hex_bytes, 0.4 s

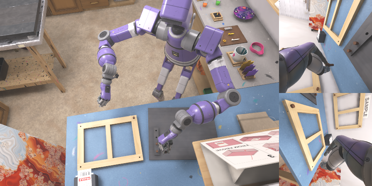R -293 1063 546, -64 72 -26, 37 0 -93, 13, tips 15 27 124, 15 66 126, 6 43 74, -10 41 65. L 101 1081 247, 9 75 -66, 99 0 13, 1, tips 15 -36 124, 16 -59 125, 7 -45 63, -10 -43 56. Base. Camera 1230, -4 87 50, 100 4 0

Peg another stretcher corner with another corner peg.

68E3C89689317E193CDEB80080080080080080080080080080080080092B35E86B8DE7F98F2FFF800800800800800800800800800800800800800800800
